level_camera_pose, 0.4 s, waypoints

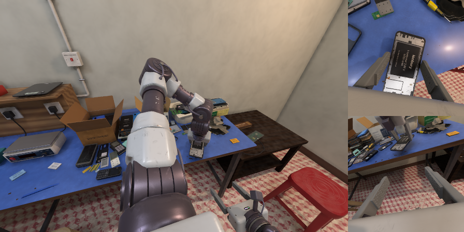R 200 518 253, -25 39 89, 96 0 27, 90. L 140 532 518, 12 90 42, 96 0 -27, 75. Camera 579, 0 55 83, 100 0 0
R550629313475539589596500527090 L535633380512590542596500473075

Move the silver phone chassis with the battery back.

L536633383524590537584500446069
